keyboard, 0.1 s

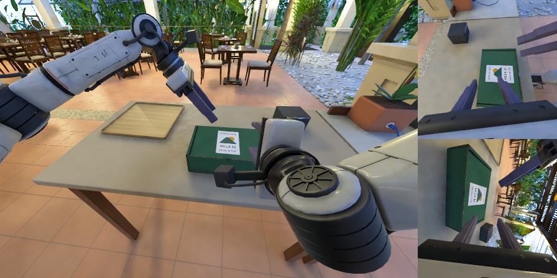R 123 233 283, 9 43 90, 5 -90 42, 58. L 9 230 409, 59 81 4, 7 0 -100, 59. Base. Head 8 40. Camera 401, 0 64 77, 100 0 0

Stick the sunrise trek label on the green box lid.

R> d2 r2 z6 L> a2 r1 z5
